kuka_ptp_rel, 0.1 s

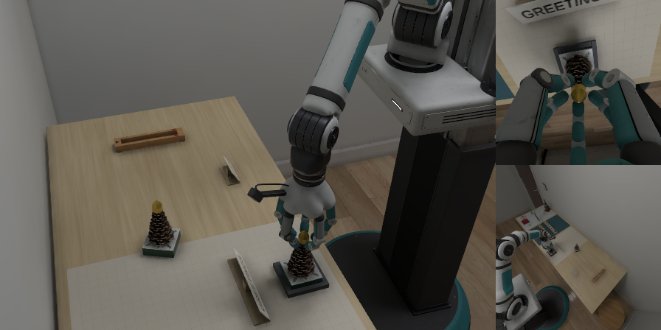R joints -43 38 96 0 46 -166, 480 385 122, 0 -1 -100, -88 -48 0, 29, tips 0 -22 147, 21 -7 147, 13 18 147, -14 19 147, -22 -7 146. Torso joints 760. Base. Camera 785 1111 891, -20 -77 -60, -97 25 0

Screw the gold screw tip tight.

GRIP(29.3)
